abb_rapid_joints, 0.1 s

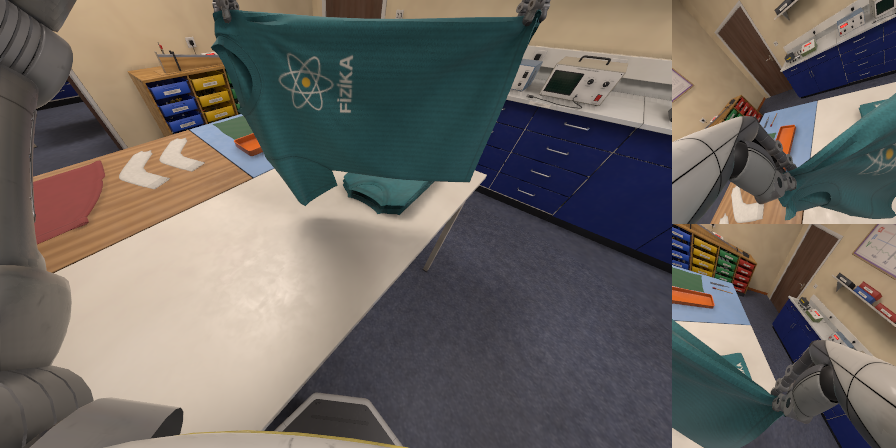R joints 112 57 -72 40 -90 85 -171, 767 -306 1347, 0 1 -100, 100 -1 0, 0, tips 17 42 135, 26 54 136, 4 54 135, -11 51 132. L joints 104 55 -55 65 77 -93 31, 770 300 1347, 0 0 -100, -100 1 0, 0, tips 16 -38 134, 26 -54 136, 7 -55 137, -11 -52 132. Torso joints 680. Base. Head 6 46. Camera 137 8 1380, 69 7 -72, 10 -100 0
T_ROB_R: MoveAbsJ [111.9,56.6,-72.0,39.6,-90.1,85.1,-171.2], vmax, fine, tool0;
T_ROB_R: g_MoveTo 0.0;
T_ROB_R: Set_thumb [17.1,42.0,134.5];
T_ROB_R: Set_index [26.2,54.1,135.7];
T_ROB_R: Set_middle [3.7,53.9,135.4];
T_ROB_R: Set_ring [-11.1,50.8,131.7];
T_ROB_L: MoveAbsJ [103.6,55.1,-55.4,65.5,77.4,-92.8,31.2], vmax, fine, tool0;
T_ROB_L: g_MoveTo 0.3;
T_ROB_L: Set_thumb [16.5,-38.2,134.4];
T_ROB_L: Set_index [26.0,-54.1,135.6];
T_ROB_L: Set_middle [7.2,-55.2,136.7];
T_ROB_L: Set_ring [-11.0,-52.0,131.8];
Set_torso [680.0];
Set_base [0.0,0.0,0.0];
Set_head [5.6,45.8];

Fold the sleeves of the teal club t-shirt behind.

T_ROB_R: MoveAbsJ [111.9,56.7,-72.0,39.7,-90.0,85.1,-171.3], vmax, fine, tool0;
T_ROB_R: Set_thumb [23.1,86.8,108.5];
T_ROB_R: Set_index [17.3,27.7,121.3];
T_ROB_R: Set_middle [5.6,40.5,127.9];
T_ROB_R: Set_ring [-11.1,50.9,131.7];
T_ROB_L: MoveAbsJ [103.7,55.2,-55.4,65.6,77.4,-92.9,31.3], vmax, fine, tool0;
T_ROB_L: g_MoveTo 0.0;
T_ROB_L: Set_thumb [23.4,-84.5,108.5];
T_ROB_L: Set_index [17.6,-28.3,121.5];
T_ROB_L: Set_middle [4.8,-37.2,126.6];
T_ROB_L: Set_ring [-11.0,-51.8,131.7];
Set_base [-0.5,-4.3,0.8];
